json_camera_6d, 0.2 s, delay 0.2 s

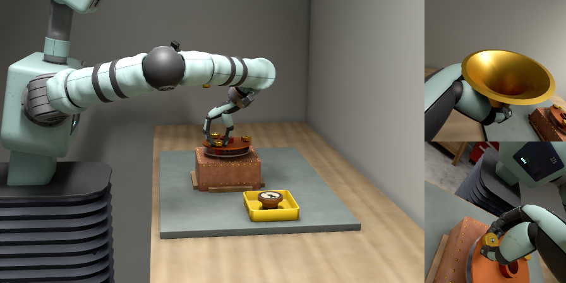R 17 2 1550, 1 97 24, -94 -7 33, 18, tips 13 24 104, 20 55 105, 5 55 105. L -20 -211 1979, 9 53 -84, -100 3 -8, 27, tips 13 -19 104, 20 -58 105, 5 -60 105. Base. Camera 1363, -1 -97 -25
{"right": {"position": [0.017, 0.002, 1.550], "rotation": [-0.335, 0.234, -0.913, -0.942, -0.072, 0.328], "gripper": 0.018, "thumb": [0.013, 0.024, 0.104], "index": [0.020, 0.055, 0.105], "middle": [0.005, 0.055, 0.105]}, "left": {"position": [-0.020, -0.211, 1.979], "rotation": [0.016, -0.846, -0.533, -0.996, 0.033, -0.083], "gripper": 0.027, "thumb": [0.013, -0.019, 0.104], "index": [0.020, -0.058, 0.105], "middle": [0.005, -0.060, 0.105]}, "base": [0.000, 0.000, 0.000]}

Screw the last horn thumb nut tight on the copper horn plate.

{"right": {"position": [0.015, 0.002, 1.549], "rotation": [-0.957, 0.078, -0.280, -0.291, -0.232, 0.928], "gripper": 0.004, "thumb": [0.015, 0.042, 0.098], "index": [0.018, 0.046, 0.102], "middle": [0.005, 0.046, 0.102]}, "left": {"position": [-0.021, -0.211, 1.979], "rotation": [0.017, -0.845, -0.534, -0.996, 0.032, -0.083], "gripper": 0.012, "thumb": [0.014, -0.032, 0.101], "index": [0.019, -0.052, 0.104], "middle": [0.005, -0.053, 0.103]}, "base": [0.000, 0.000, 0.000]}
